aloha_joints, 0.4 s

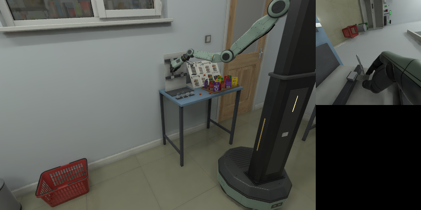R joints -36 38 61 26 -48 -90, 696 522 235, 69 16 -71, -22 98 0, 7, tips 19 38 149, 22 74 150, 8 54 75, -14 52 67. Torso joints 783. Base. Camera -875 985 622, 89 -16 -43, -21 -98 -8
[-0.637, 0.655, 1.063, 0.450, -0.840, -1.579, 0.06, 0.019, 0.038, 0.149, 0.022, 0.074, 0.150, 0.008, 0.054, 0.075, -0.014, 0.052, 0.067, 0.783, 0.000, 0.000, 0.000]

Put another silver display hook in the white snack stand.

[-0.639, 0.653, 1.056, 0.452, -0.831, -1.582, 0.00, 0.021, 0.051, 0.145, 0.023, 0.061, 0.146, 0.008, 0.054, 0.076, -0.014, 0.052, 0.067, 0.783, 0.000, 0.000, 0.000]
